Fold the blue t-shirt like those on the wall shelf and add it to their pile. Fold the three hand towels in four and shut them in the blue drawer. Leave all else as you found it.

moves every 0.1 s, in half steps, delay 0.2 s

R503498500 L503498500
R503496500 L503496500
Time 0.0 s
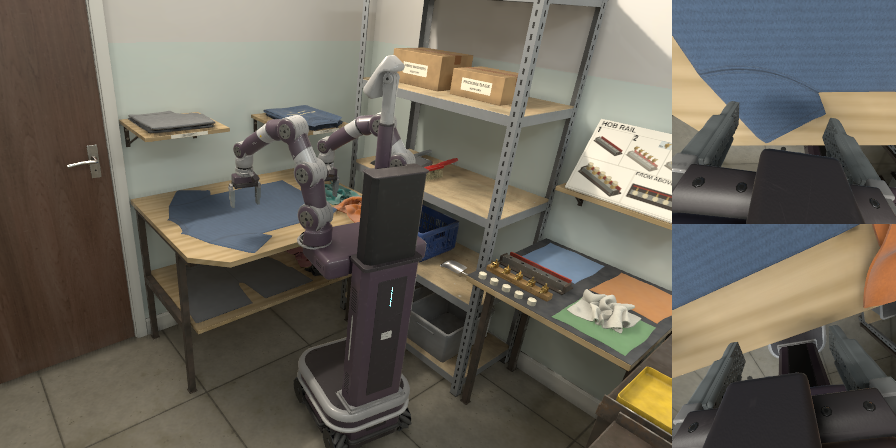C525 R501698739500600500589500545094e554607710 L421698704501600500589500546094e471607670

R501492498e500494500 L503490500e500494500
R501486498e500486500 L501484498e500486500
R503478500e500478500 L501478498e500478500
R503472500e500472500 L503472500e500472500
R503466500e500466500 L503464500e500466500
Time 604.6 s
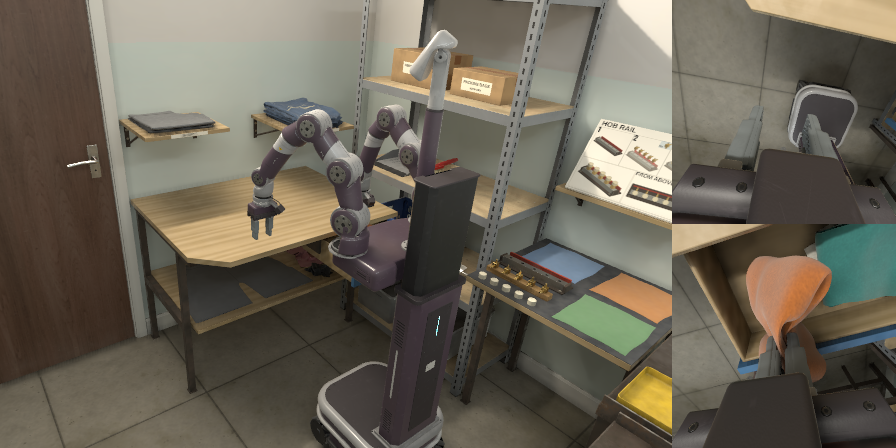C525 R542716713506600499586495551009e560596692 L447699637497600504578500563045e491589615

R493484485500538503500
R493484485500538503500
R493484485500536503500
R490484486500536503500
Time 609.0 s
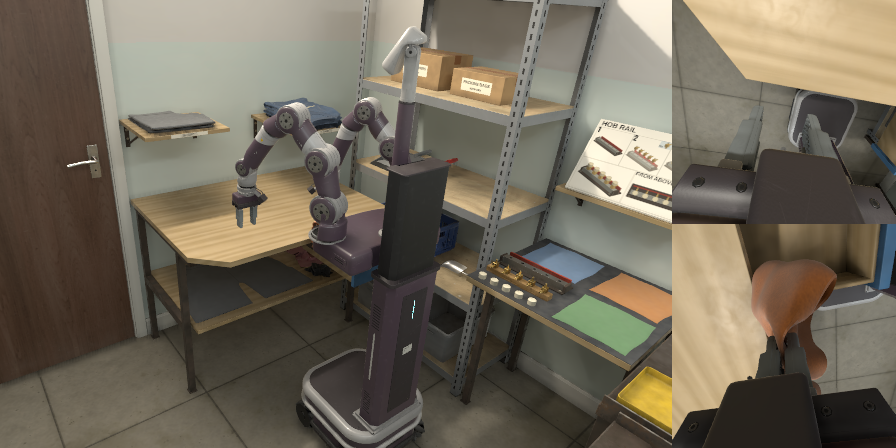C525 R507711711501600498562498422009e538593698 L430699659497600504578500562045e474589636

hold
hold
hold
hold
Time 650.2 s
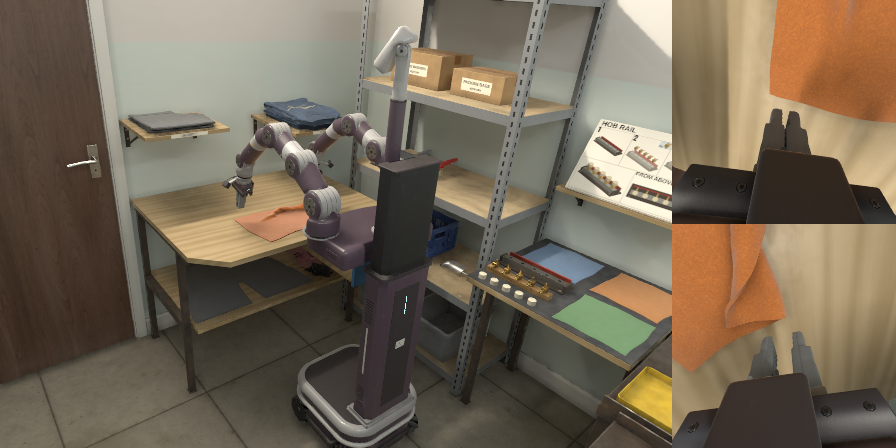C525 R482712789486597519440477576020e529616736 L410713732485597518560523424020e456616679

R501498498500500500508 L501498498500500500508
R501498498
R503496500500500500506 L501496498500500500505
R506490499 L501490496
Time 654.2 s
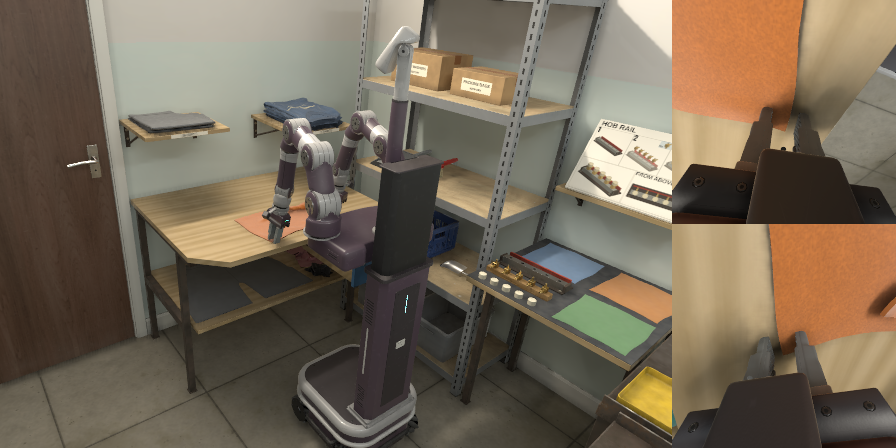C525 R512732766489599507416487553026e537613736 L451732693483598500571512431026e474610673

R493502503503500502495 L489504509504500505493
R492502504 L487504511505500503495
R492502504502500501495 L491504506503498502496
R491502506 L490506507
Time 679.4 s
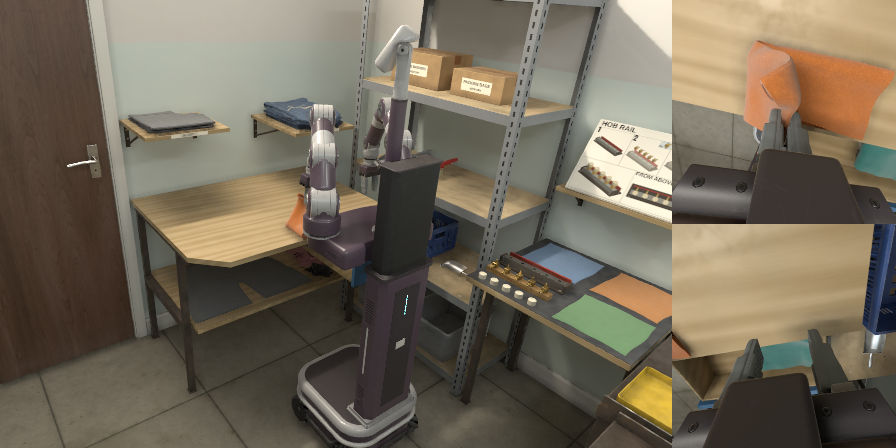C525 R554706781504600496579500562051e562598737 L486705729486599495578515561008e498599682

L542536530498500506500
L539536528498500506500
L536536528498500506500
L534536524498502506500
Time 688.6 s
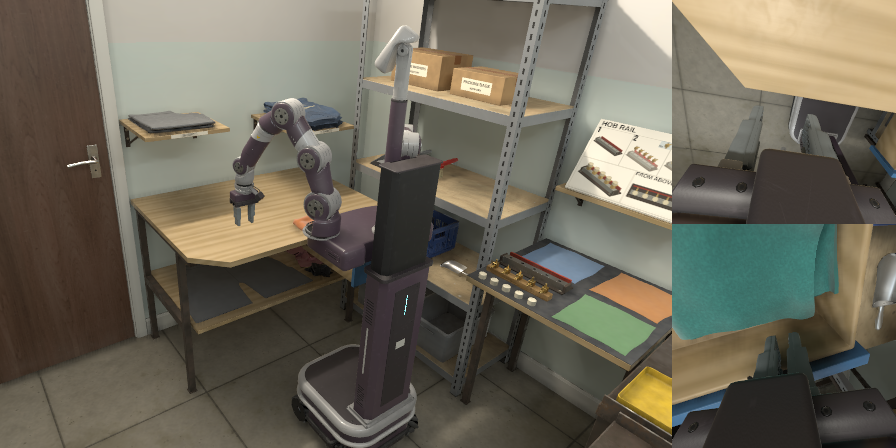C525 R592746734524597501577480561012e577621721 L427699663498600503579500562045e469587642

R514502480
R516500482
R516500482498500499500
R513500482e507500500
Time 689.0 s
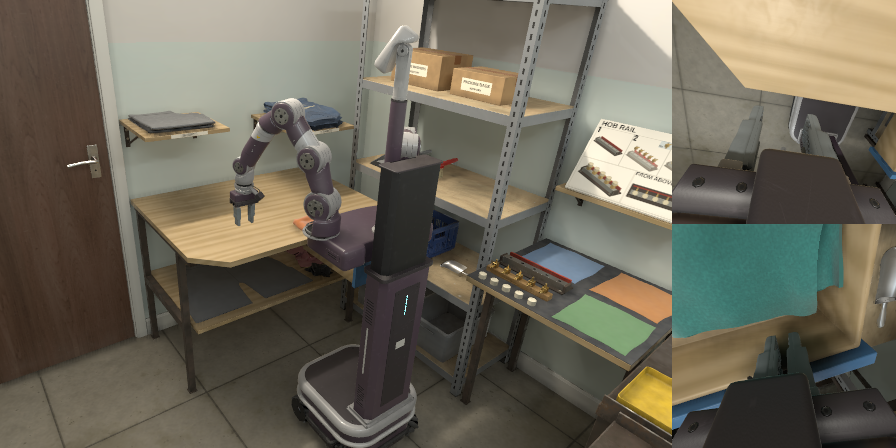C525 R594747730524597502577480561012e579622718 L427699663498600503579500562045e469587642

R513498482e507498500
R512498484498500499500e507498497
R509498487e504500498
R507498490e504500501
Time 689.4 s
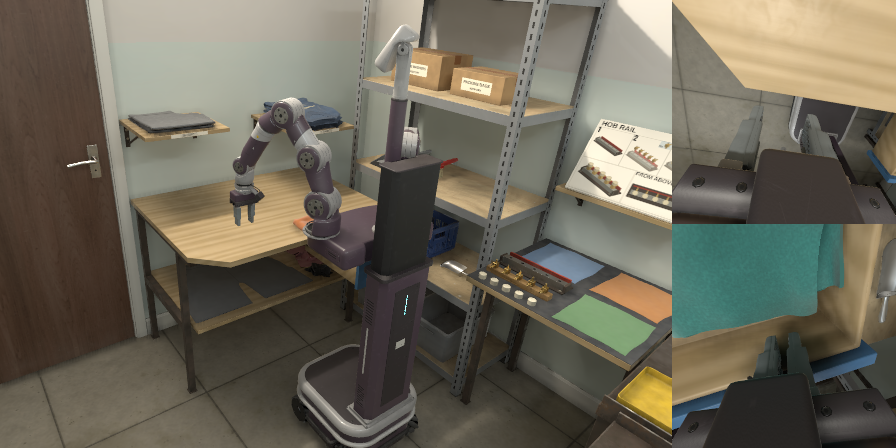C525 R597747727525597501577480561012e580622717 L427699663498600503579500562045e468587643

Re503500502
R503500495
hold
hold
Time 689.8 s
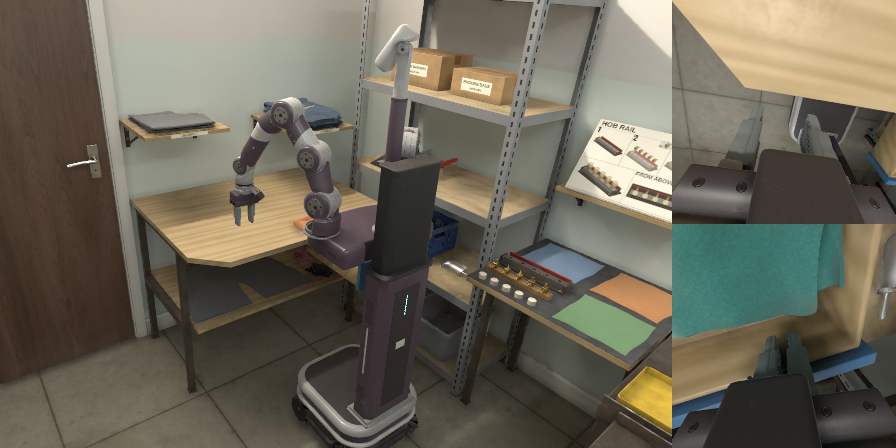C525 R598747726525597501577480561012e581622717 L427699663498600503579500562045e468587643

R505498496500502497500
R509498491
R508498489
R508498489
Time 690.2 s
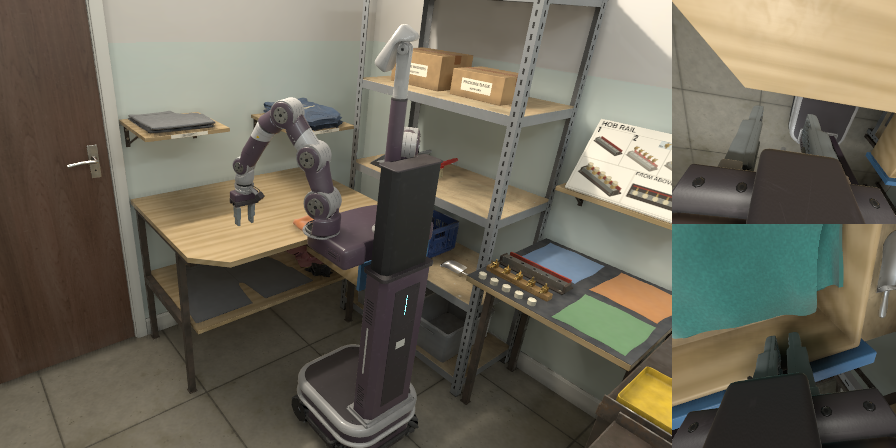C525 R598747725526597501577479560012e581622717 L427699663498600503579500562045e468587643

R506498492498500499500
hold
hold
R503500495
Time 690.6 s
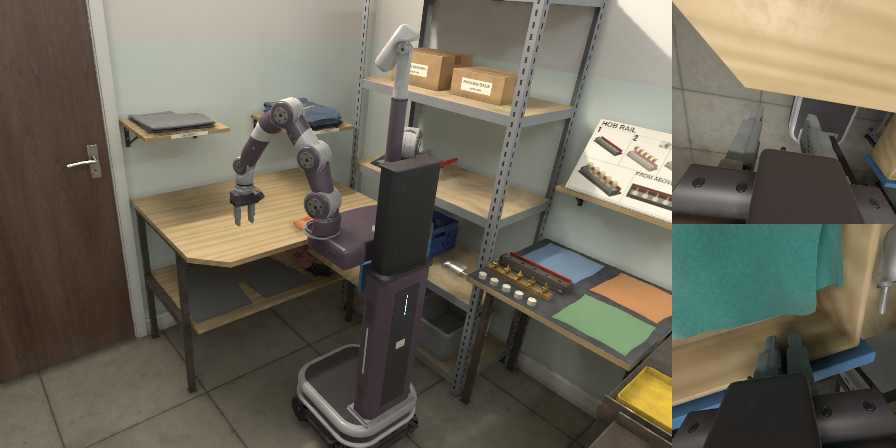C525 R599747724526596500577479561012e582622717 L427699663498600503579500562045e468587643

R507500490
R508500489
R508500489
hold
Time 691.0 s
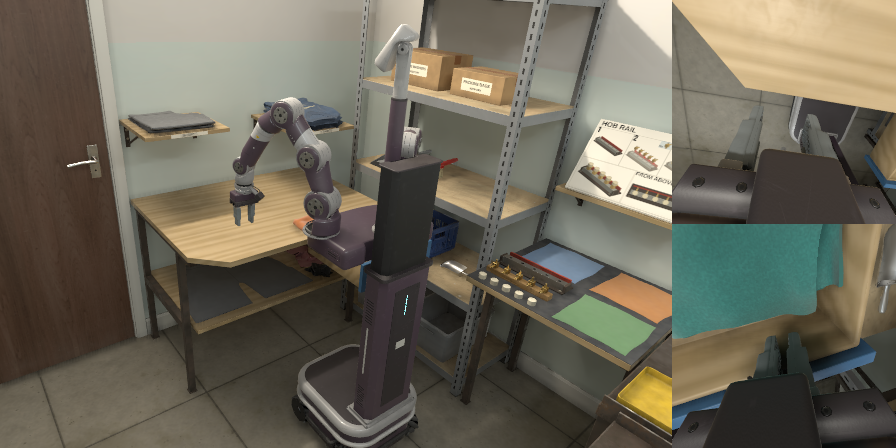C525 R600747723526596500577479561012e583622716 L427699663498600503579500562045e468587643

hold
hold
R499488502e503488510 Le500502500
R495474507502500501500e501474516 Le500502500
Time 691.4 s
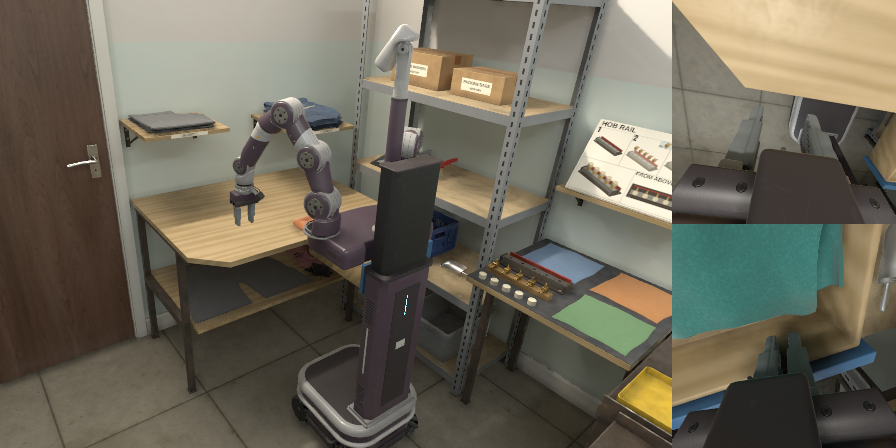C525 R601747722526596500577479561012e583622716 L427699663498600503579500562045e468587643

R490462515e494460518 Le500502500
R483454517500500503503e488454521 Le500502500
R469448522
R455446529499500502505
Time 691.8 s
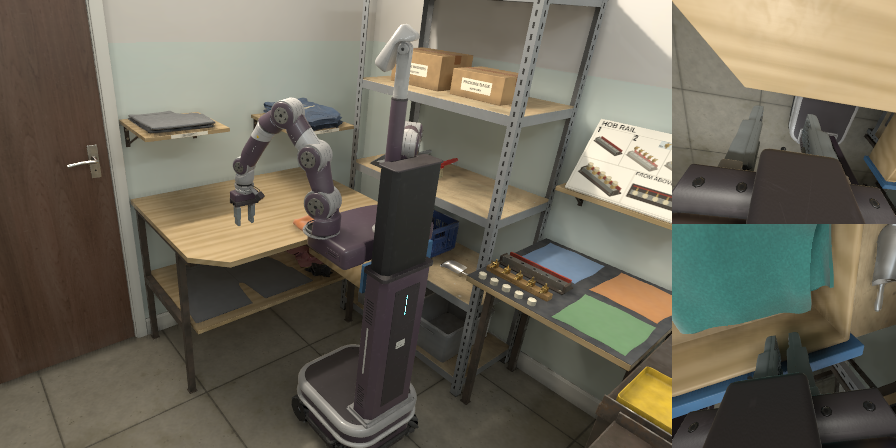C525 R598738725525597501577479560015e582614719 L427699663498600503579500562045e468587642

R441448534500498503500
R430448536499498504504
R423446539499500504500
R420446539501500506505
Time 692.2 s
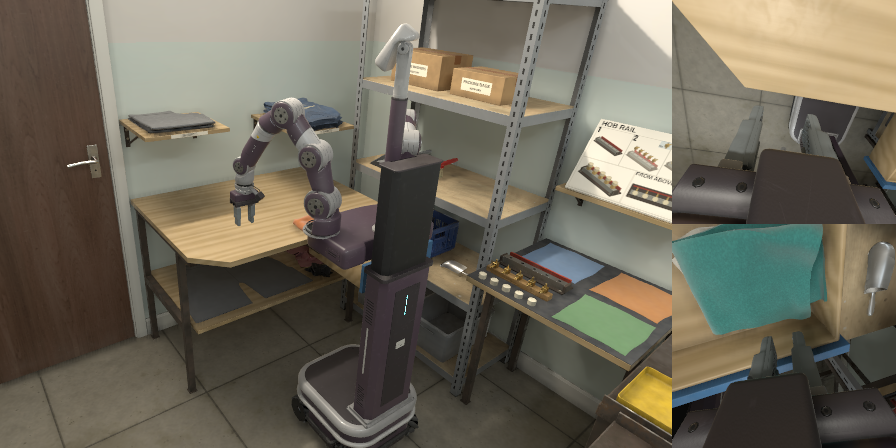C525 R587728731524597501577480561024e573603724 L427699663498600503579500562045e469587642

R419450538
R416454531501500506504
R412464520501498506500e451470475
R406474511503498507504e457484457
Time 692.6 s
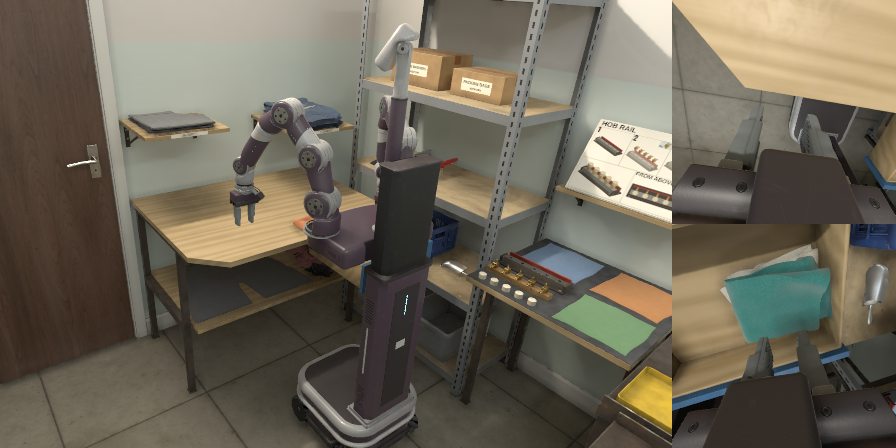C525 R568716739522598502577482561033e560592727 L427699663498600503579500562045e469587642

R401480501504498505500e459492458
R399484497505500506504e459498461 Le500498500
R399488494504500508500e459500468
R399488494503498507503e459502475
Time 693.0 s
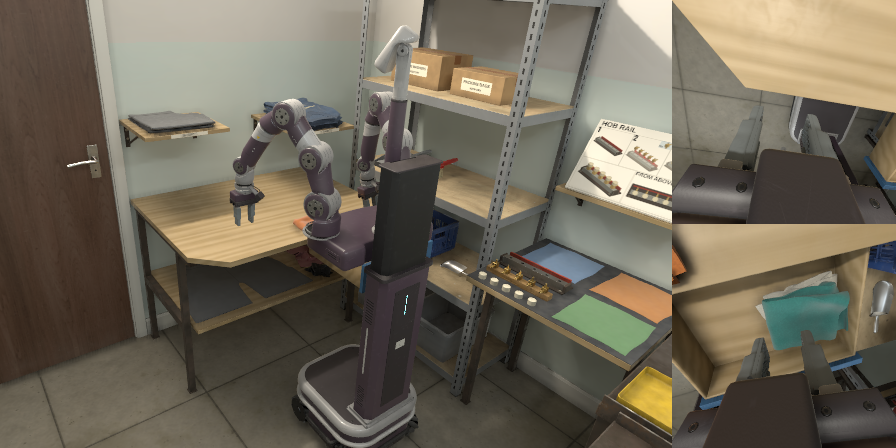C525 R550713739520598505577481561041e551590718 L427699662498600503579500562045e469587642

R397488493503498507500e456504479
R397490493504498508504e458506480
R398490491505500506500e460508481
R399490489504500505503e458512483
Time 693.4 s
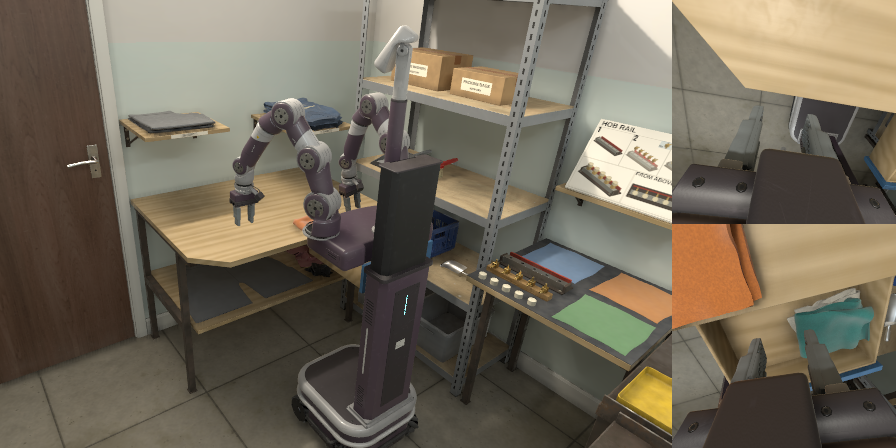C525 R528710738517598508577482561048e542591713 L427699663498600503579500562045e469587642

R404496486504498505500e458516483
R412502482505498503500
R420510475506498502500
R427516472506500502504
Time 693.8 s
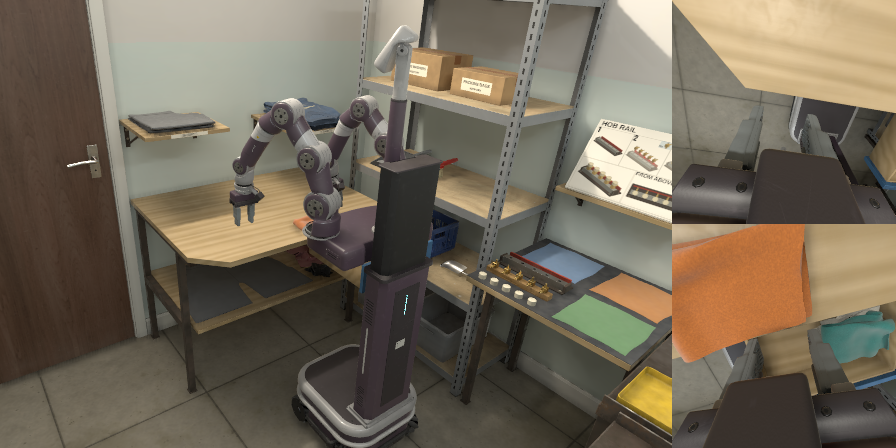C525 R509710735515598512577481561051e533595709 L427699663498600503579500562045e469587642

R429520469506500502500
R432520468506498499500
R433522467506498499500
R434520468507498500503
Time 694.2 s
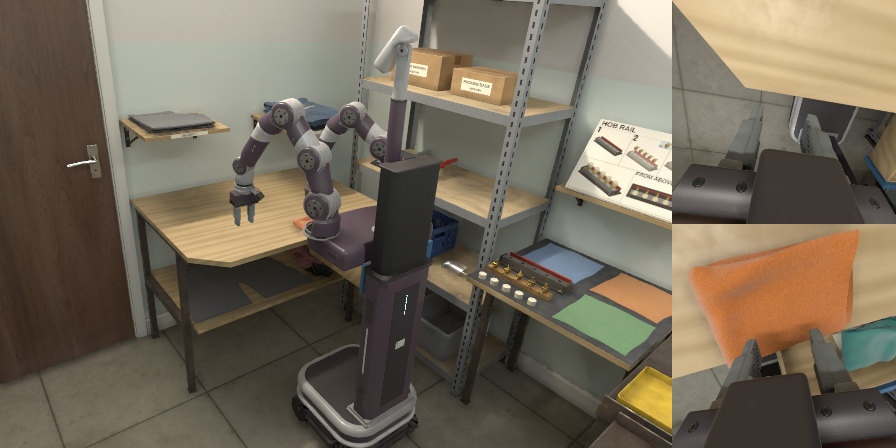C525 R494714729516597516576477560055e522601705 L427699663498600503579500562045e469587642

R447516474
R464510482503500502500
R483506490502500501500
hold
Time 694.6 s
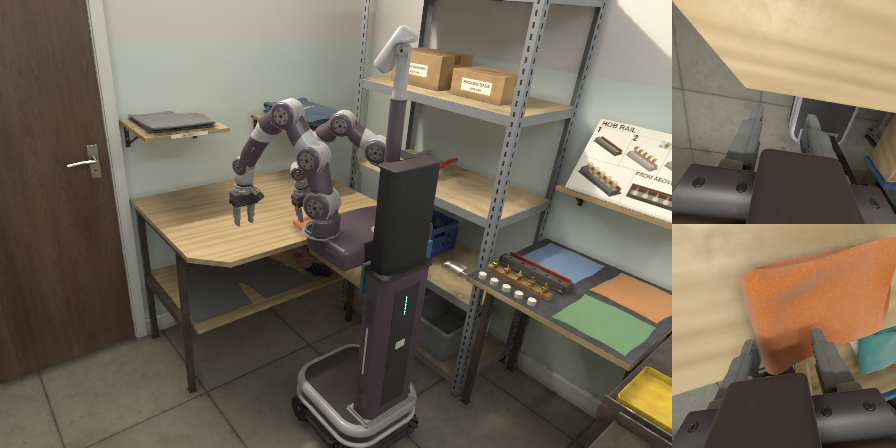C525 R483717723517596520576474560058e515608701 L427699662498600503579500562045e469587642

hold
hold
hold
R499520502
R496540502499500502497
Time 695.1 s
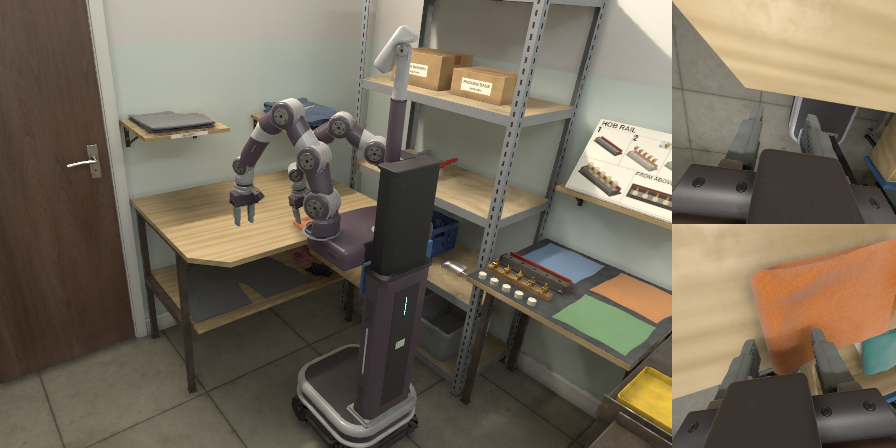C525 R482718723517596520576474560058e514608700 L427699663498600503579500562045e469587642

R496544502
R497534500
R500528500
R501524498500500500496
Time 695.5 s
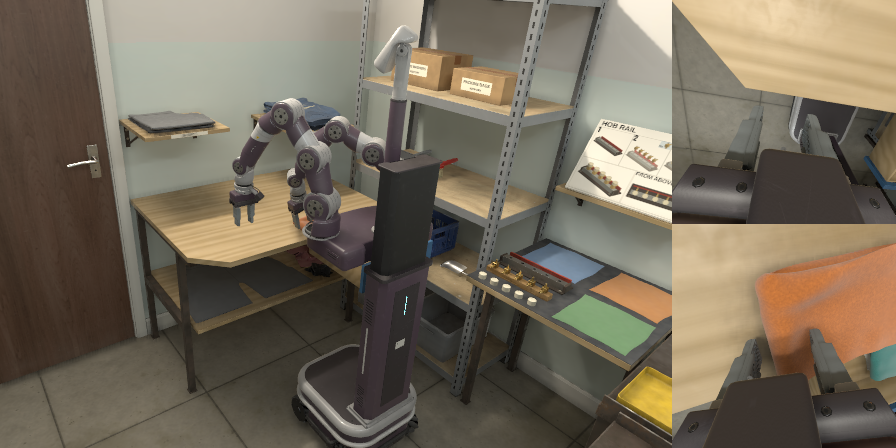C525 R481726723517597520576475560055e510614702 L427699663498600503579500562045e469587642

R504516501501500498500
R506508502504500498495
R507502505505500496500
R507500505505500493494
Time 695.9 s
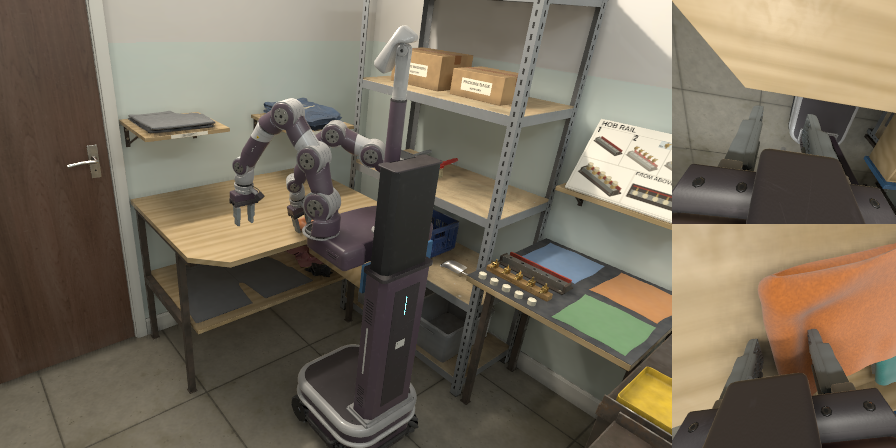C525 R481730724518596521576473560046e509617702 L427699663498600503579500562045e469587642

R508502506505500493500
R508500506507500493492
R511500505507500493500
R509500504506500492494
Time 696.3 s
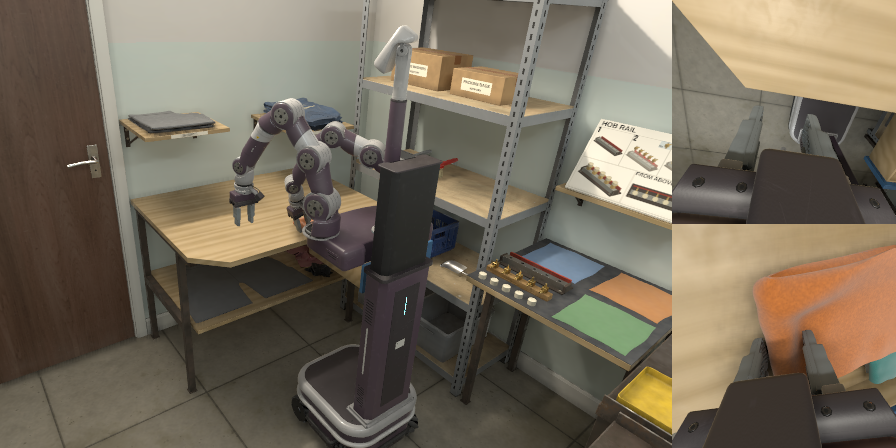C525 R482730724522594525574467558033e507619701 L427699662498600503579500562045e469587642

R508500503505500493500
R508498503503500495494
R509498504
R509498504501500498490
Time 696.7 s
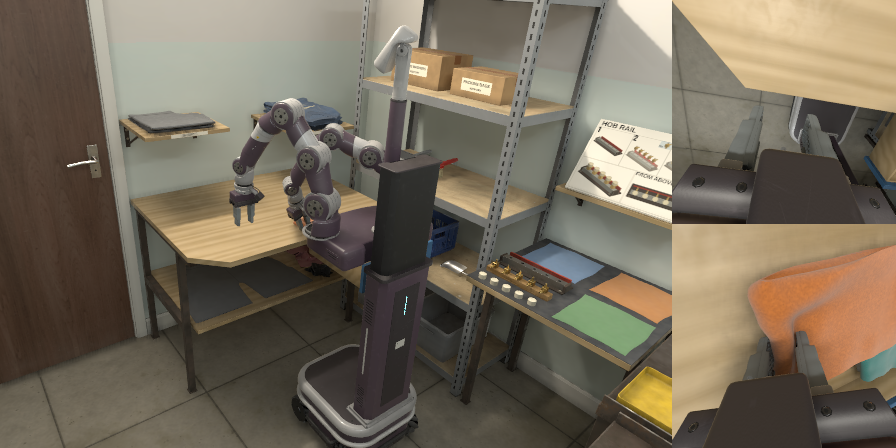C525 R483730725527592528573462557022e507620700 L427699662498600503579500562045e469587642

R509498504500500500490
R509500504500500500492
R508500503
R506500502500500500494
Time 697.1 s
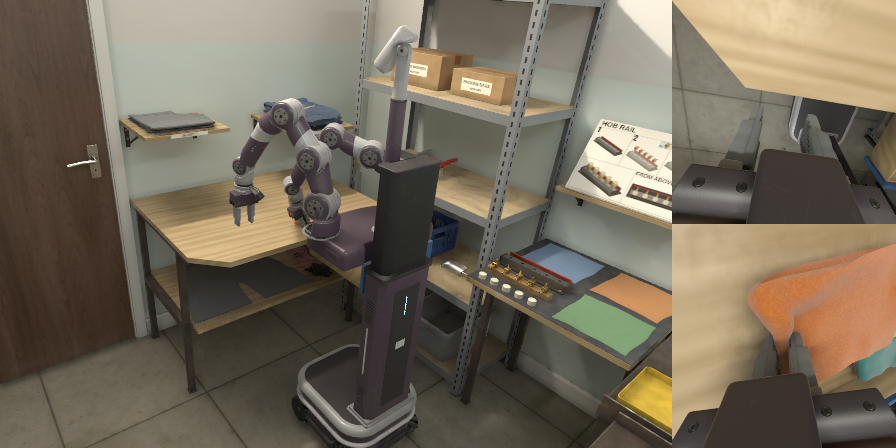C525 R484729726527592528573461557013e507619701 L427699662498600503579499562045e469587642

R506500502500500500494
R506498502500500500494
R508494503499500502500
R509486504499500504500
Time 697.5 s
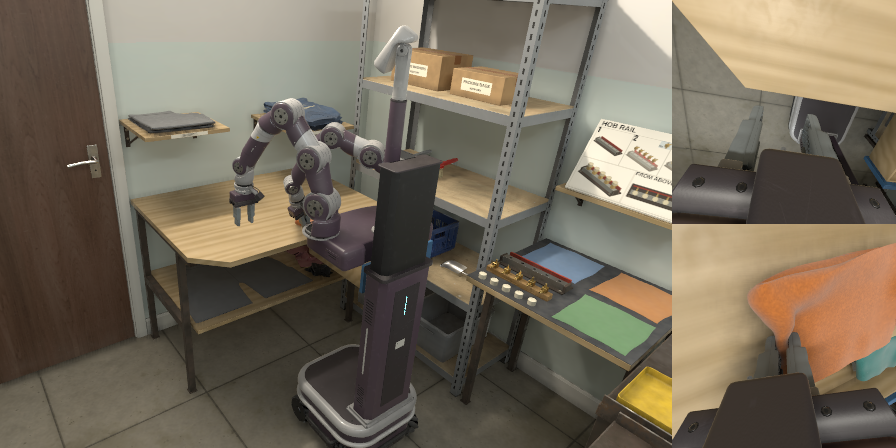C525 R484728726527592528572461557011e507619701 L427699662498600503579499562045e469587642

R511474505498498506500
R513462507497498508500
R513458507496500509500
R513460507497500510500
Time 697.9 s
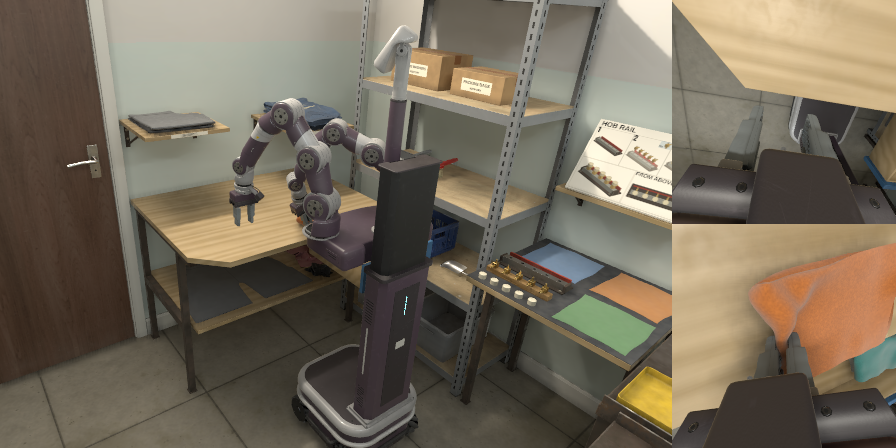C525 R486724728523594527573465558011e511613702 L427699663498600503579499562045e469587642

R509474504
hold
hold
hold
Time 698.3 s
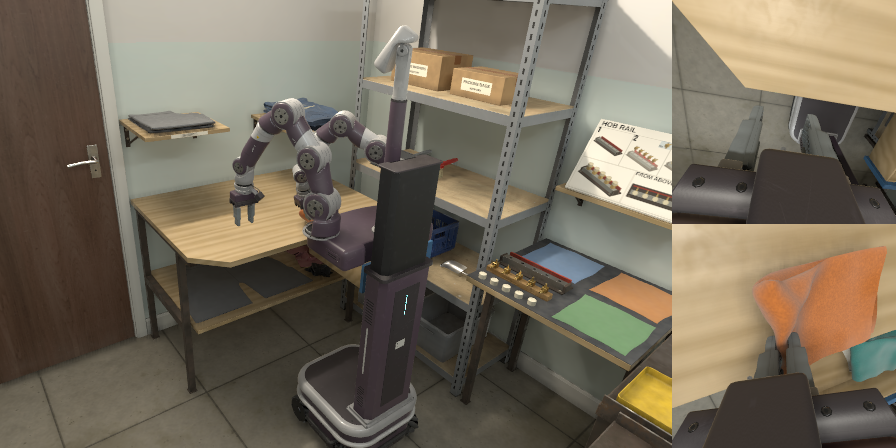C525 R487718728518595526575469559011e516608702 L427699662498600503579500562045e469587642

hold
R508488503499500502500
R513476507498500503500
R517466510497500505500
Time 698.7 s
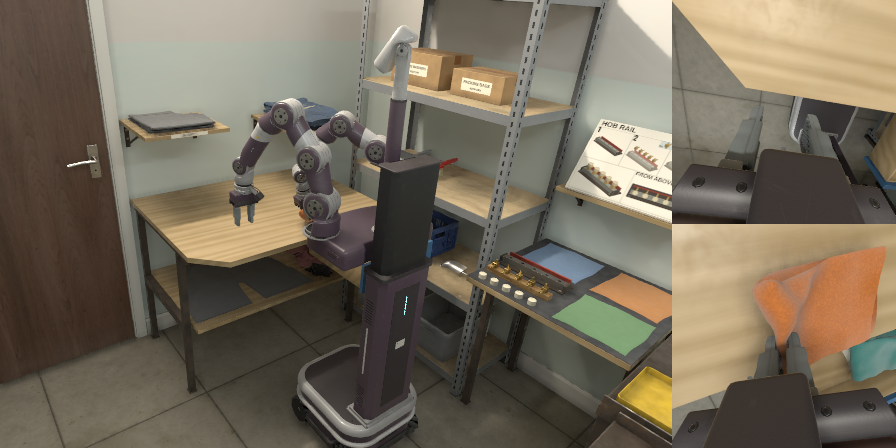C525 R487718729518595526575470559011e516607702 L427699663498600503579499562045e469587642

R521460512495500507500
R522454513495500507500
R522454513494500505500
R522454513494500505500
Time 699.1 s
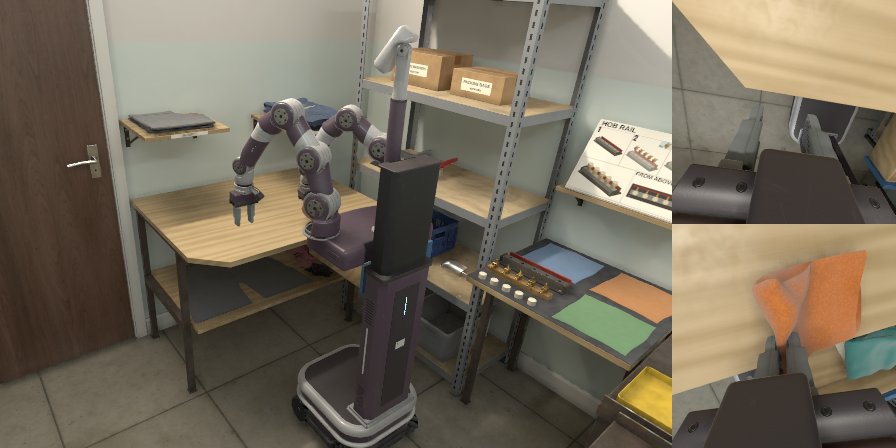C525 R492709732513597523576475560011e524600703 L427699663498600503579499562045e469587642

R524456515494500505500
R526458516493500507500
R528458515493502507500
R530458517493502507500
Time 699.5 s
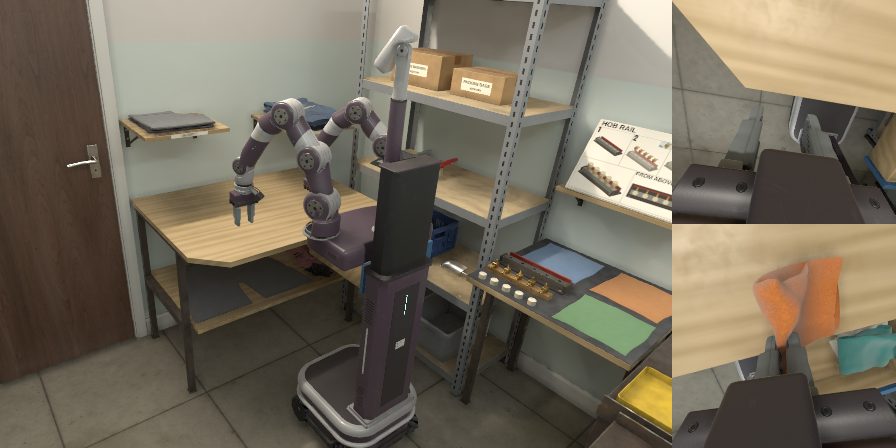C525 R496701734509598518577481561011e533593705 L427699663498600503579499562045e469587642

R530460517493500507500
R530462517493500507500
R528460515493500507500
R528460515493500507500
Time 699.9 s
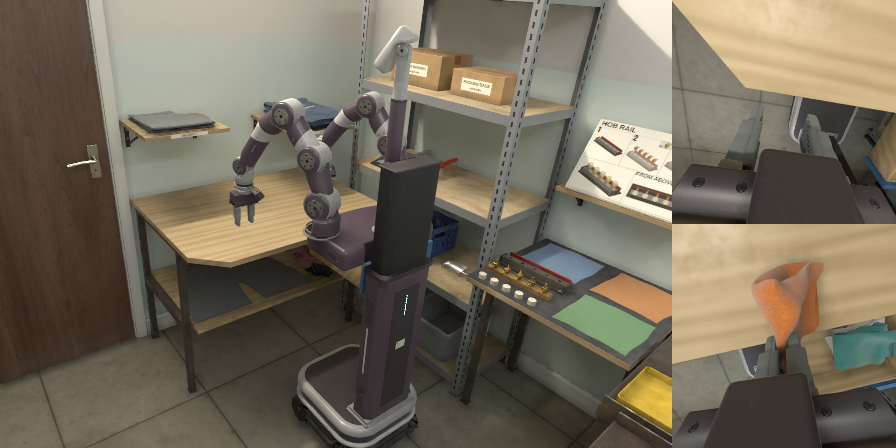C525 R501693738504599513578489562011e542588705 L427699663498600503579499562045e469587642

R531460515493500507500
R532462513493500507500
R531462512494500505500
R525468510495500504500
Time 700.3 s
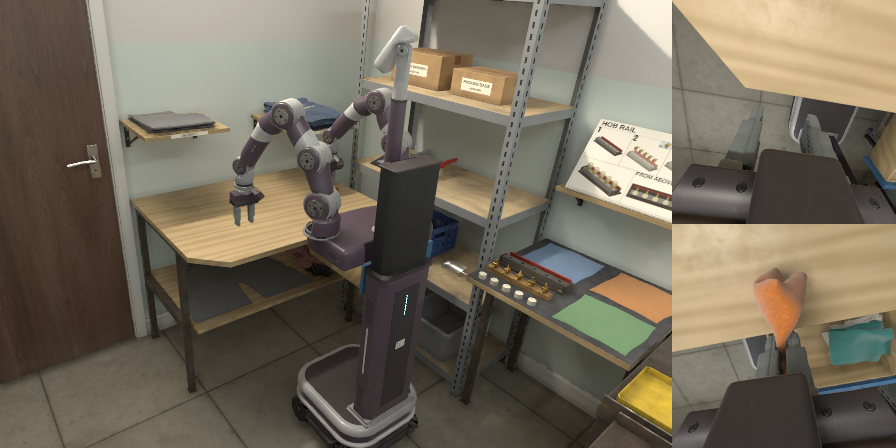C525 R507684741498600507578497562011e551584704 L427699663498600503579499562045e469587642

R517478507496502502500
R510490503
hold
R501498498
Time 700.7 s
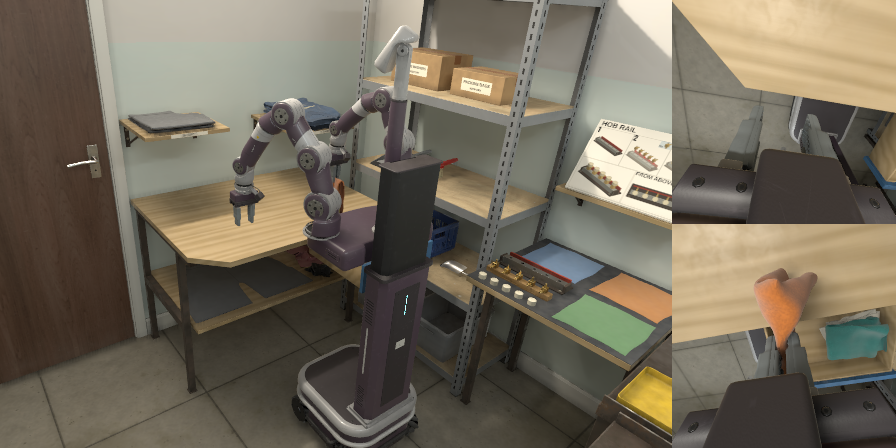C525 R511680743496600504579500562011e555582703 L427699663498600503579500562045e469587642

R501498498
R501498498499500502500
hold
R503498500
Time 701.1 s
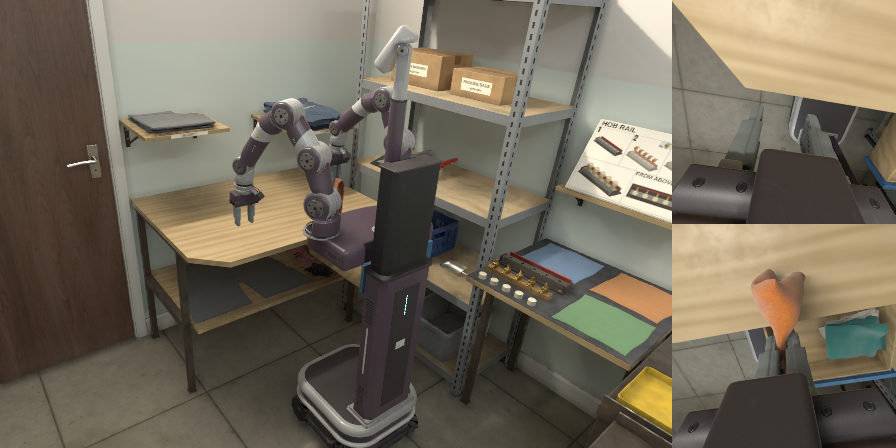C525 R511680743497600504579500562011e555582703 L427699663498600503579500562045e469587642

hold
hold
hold
hold
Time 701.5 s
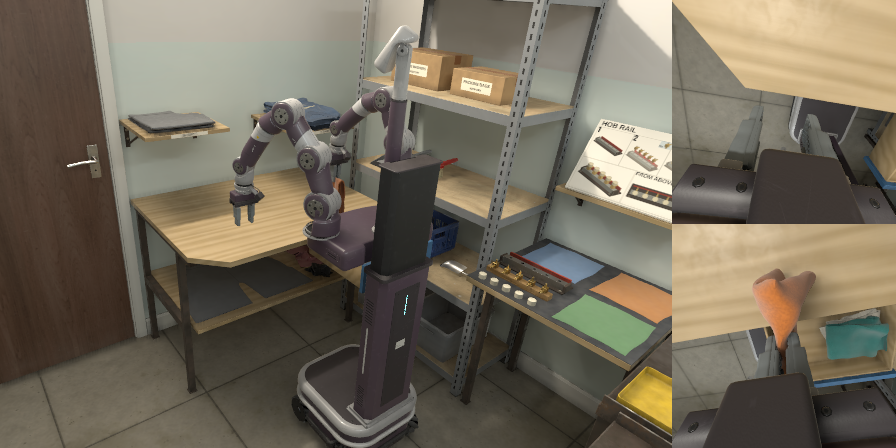C525 R511680743496600504579500562011e555582703 L427699663498600503579500562045e469587642

hold
hold
hold
hold
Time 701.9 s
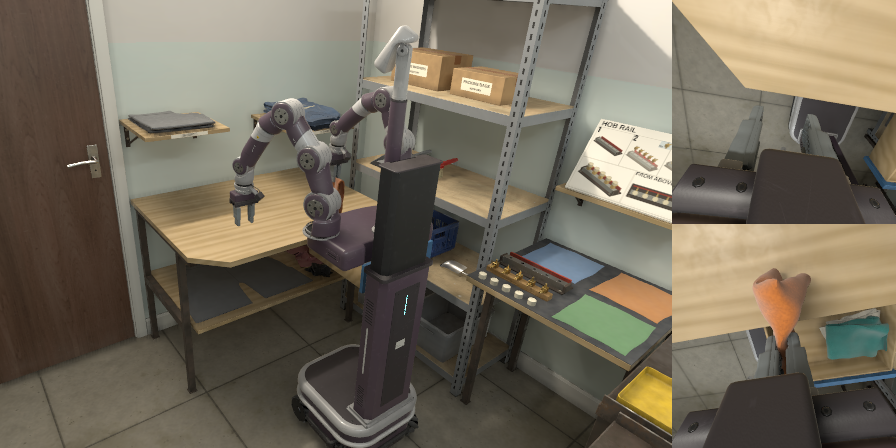C525 R511680743496600504579500562011e555582703 L427699663498600503579500562045e469587642

hold
hold
hold
hold
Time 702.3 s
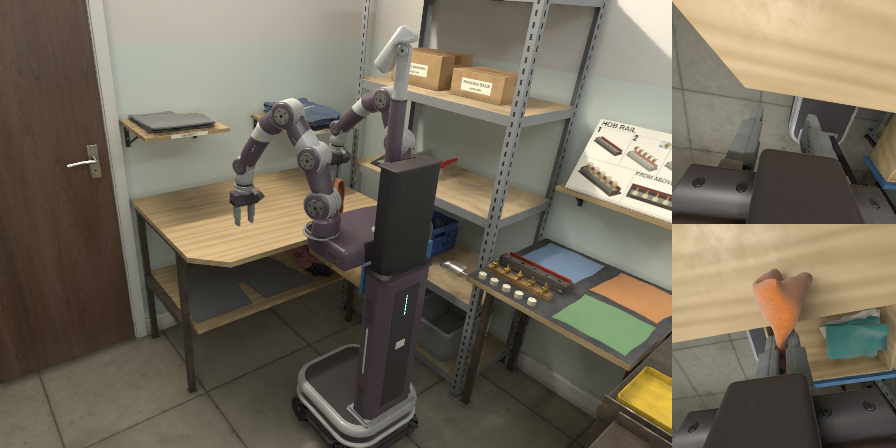C525 R511680743496600504579500562011e555582703 L427699663498600503579500562045e469587642

hold
hold
hold
hold
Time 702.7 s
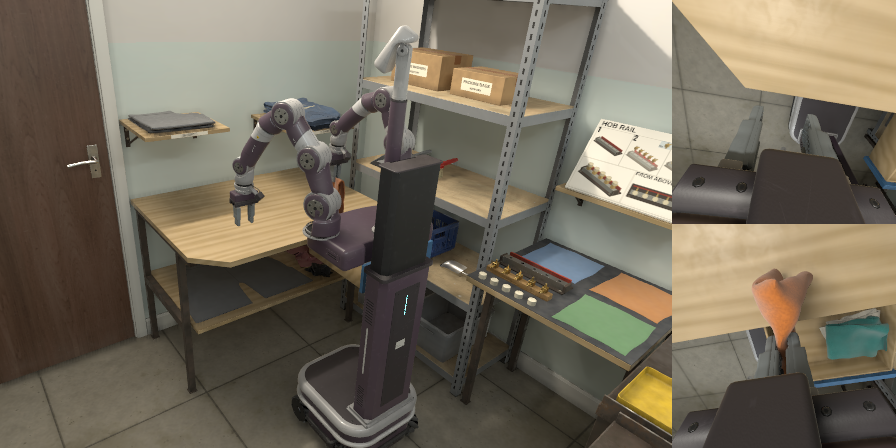C525 R511680743496600504579500562011e555582703 L427699663498600503579500562045e469587642

B494500500
B481500500
B467501500
B455501500
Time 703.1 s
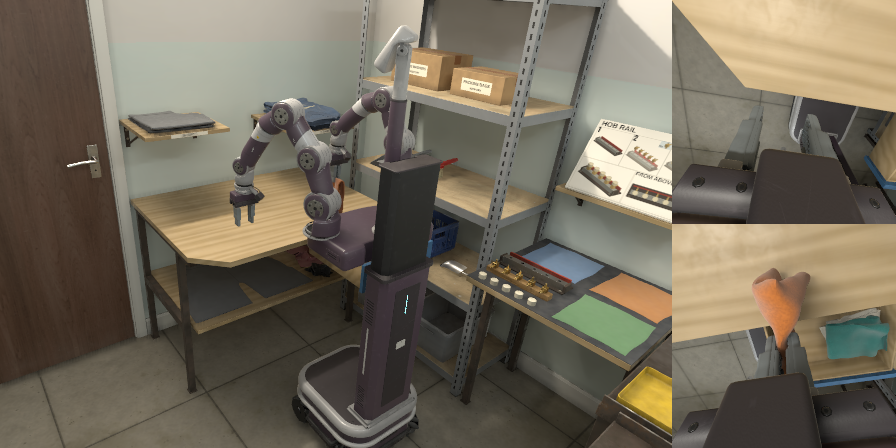C525 R512680742497600503579500562011e557582700 L428699661498600503579500562045e471587640

B445502501
B439502501
B437502501
B438501500
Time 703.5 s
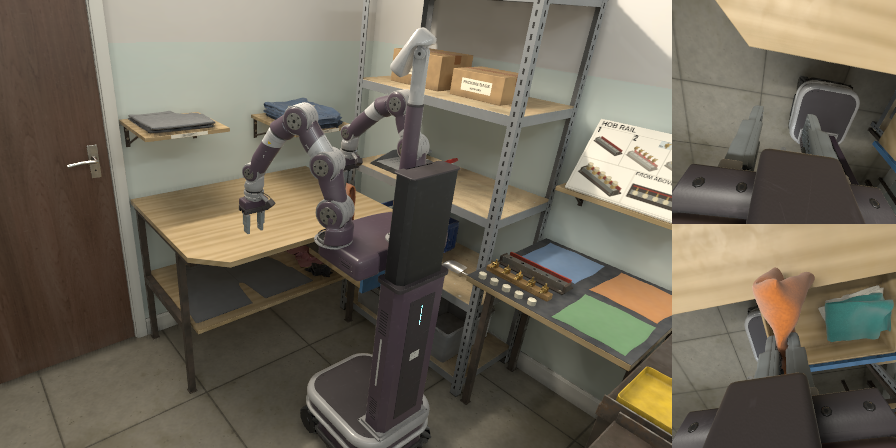C525 R526680723496600504579500562011e570582683 L442698642498600503579500562045e484587622

B444501500
B452501500
B464501501
B478501500
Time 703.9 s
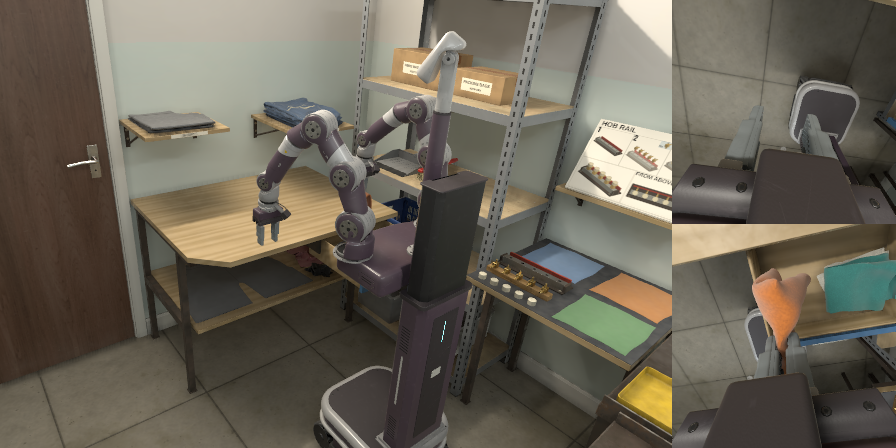C525 R541680704496600504579501562011e584582664 L457698623498600503579500562045e498587603

hold
hold
hold
hold
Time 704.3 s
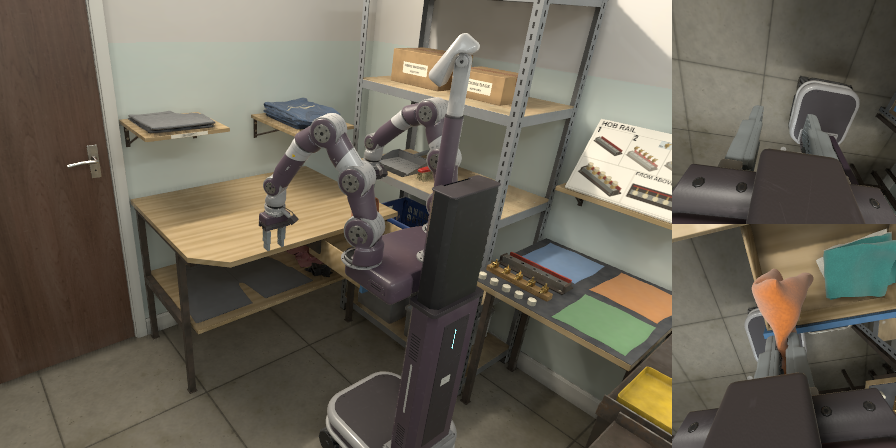C525 R543680699496600504579500562011e588582660 L460699619498600503579500562045e501587599

hold
hold
hold
hold
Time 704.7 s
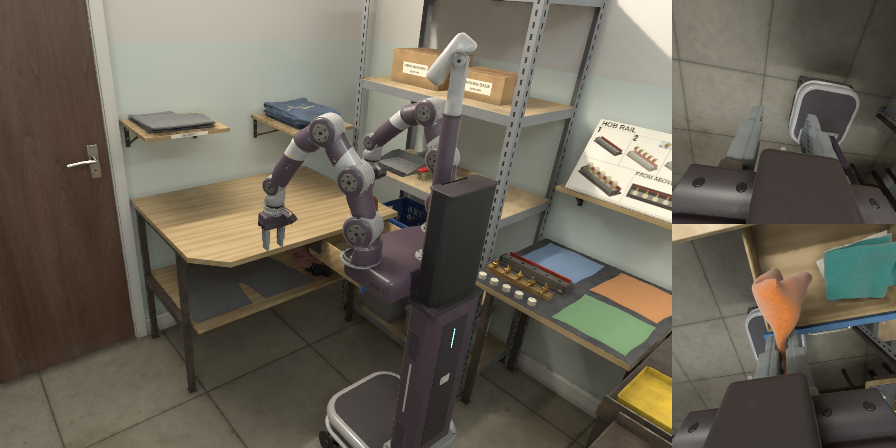C525 R543680699496600504579500562011e588582660 L460699619498600503579500562045e501587599

hold
hold
hold
hold
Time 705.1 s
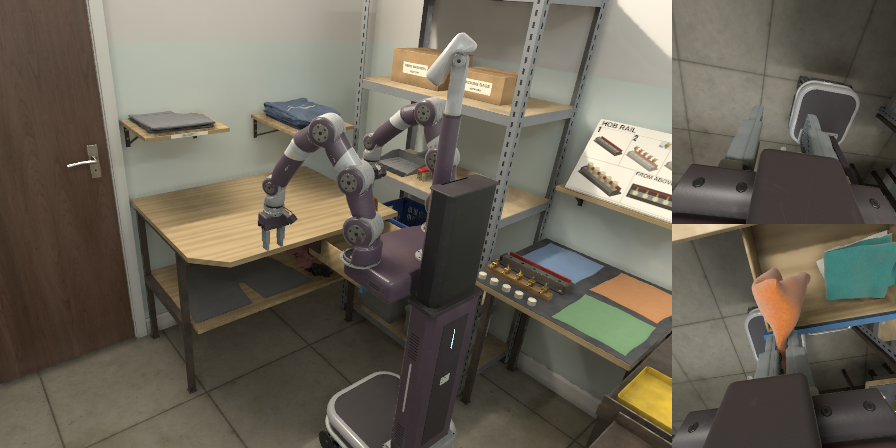C525 R543680700496600504579500562011e588582660 L459699619498600503579500562045e501587599

hold
hold
hold
R503500500500508500500
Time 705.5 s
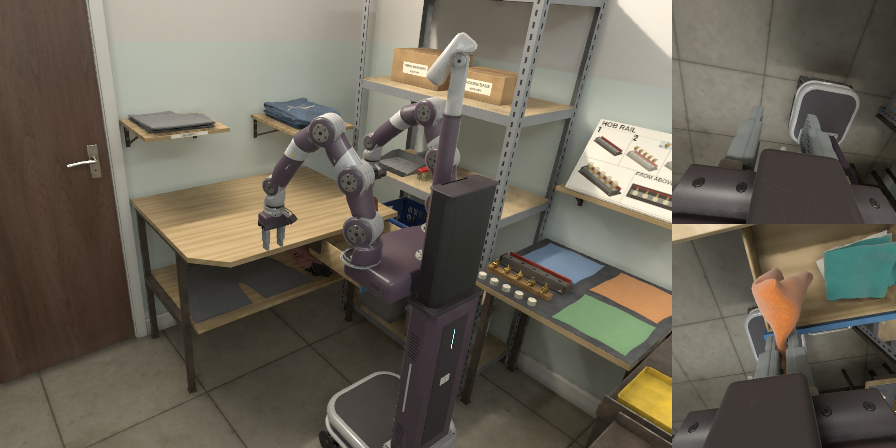C525 R543680700496600504579500562011e588582660 L459699619498600503579500562045e501587599

R504504501500518500500
R506508502497526500500
R508510503497532500500
R508510503498534499500
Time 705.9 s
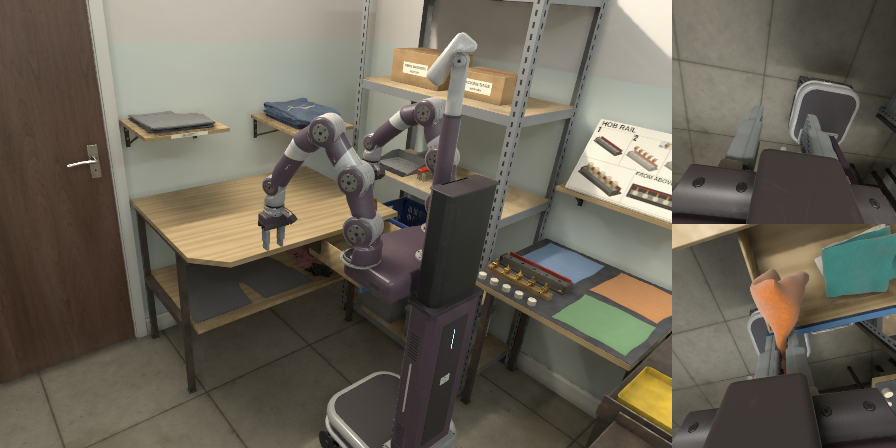C525 R544681700497600504585501553011e587583660 L459699619498600503579500562045e501587599

R508510503498536499500
R508508503498536499500
R508508503498536499500
R506510502497536500500
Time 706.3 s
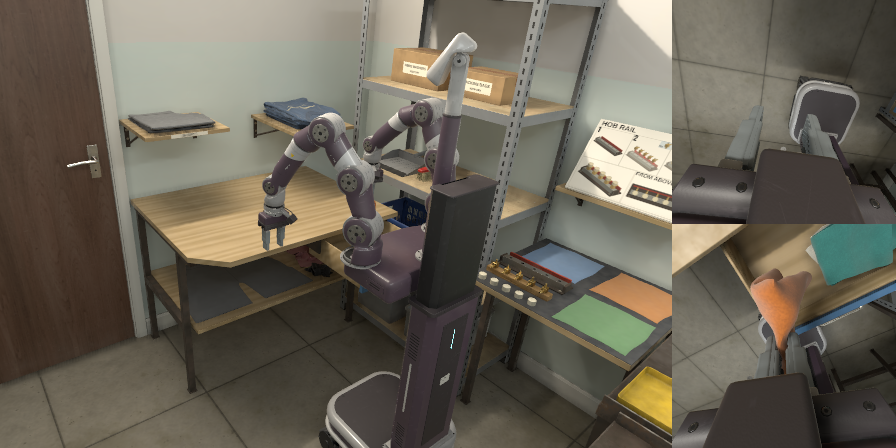C525 R545683701499600502596501529010e586583662 L459699619498600503579500562045e501587599

R506512502497536500500
R508510503498536499500
R509510501498536499500
R507512500498536499500
